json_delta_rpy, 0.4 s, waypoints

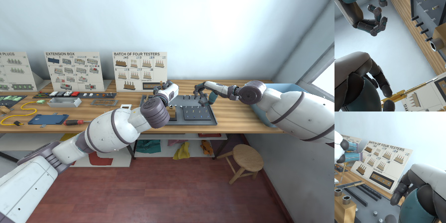R 727 -170 143, 14 52 -84, 84 39 38, 10, tips 24 37 133, 26 80 135, 8 54 93. L 750 32 224, 89 43 -13, -44 89 -6, 0, tips 24 -42 133, 28 -70 136, 9 -56 79. Base. Head 0 45. Camera 231 0 545, 71 0 -71, 0 -100 0

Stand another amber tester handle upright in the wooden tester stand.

{"right": {"position": {"x": 0.3, "y": 0.1, "z": -0.3}, "thumb": {"thumb_x": -0.1, "thumb_y": 0.3, "thumb_z": 0.0}, "index": {"index_x": -0.2, "index_y": 0.1, "index_z": -0.2}, "middle": {"middle_x": -0.1, "middle_y": 0.1, "middle_z": -0.6}}, "left": {"position": {"x": -27.5, "y": -4.4, "z": -10.6}, "rotation": {"roll": 1.3, "pitch": -7.5, "yaw": 1.9}, "thumb": {"thumb_x": 0.8, "thumb_y": -7.7, "thumb_z": -3.3}, "index": {"index_x": 1.1, "index_y": 7.8, "index_z": -4.1}, "middle": {"middle_x": 0.0, "middle_y": -0.1, "middle_z": 0.0}}, "base": {"forward": 0.1, "left": 0.1, "turn_left": 0.0}}
